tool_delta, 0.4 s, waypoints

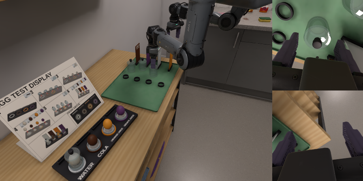R 254 528 1273, 0 100 0, 81 0 58, 94. L 89 581 997, 0 100 -1, 16 1 99, 72. Base. Camera 680, -3 63 78, 100 4 0

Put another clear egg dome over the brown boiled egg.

R500500500 L501500529500500500500 B500500500
